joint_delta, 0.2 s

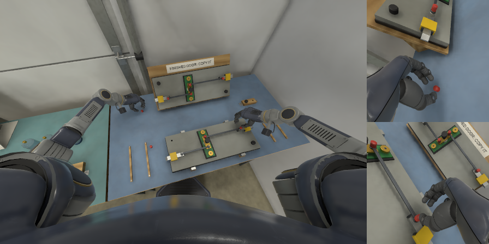R joints 84 77 -116 93 111 -33 -55, 433 -314 92, 5 5 -100, 71 70 7, 22, tips 15 29 124, 24 66 125, 6 66 125, -10 41 66, -22 39 60. L joints 57 55 -85 61 91 -49 -56, 569 280 46, 6 -6 -100, -71 70 -9, 24, tips 15 -27 124, 24 -66 125, 7 -66 126, -10 -40 66, -21 -39 59. Torso joints 698. Base. Head 0 60. Camera 96 1 693, 50 0 -87, 0 -100 0

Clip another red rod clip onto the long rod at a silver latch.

R511501504510505497493502t501498501i500500500m500500500r500500500l501500499 L503502499505498499504500t500500500i500500500m500500500r500500500l500500500 T499 B500500500 E500499
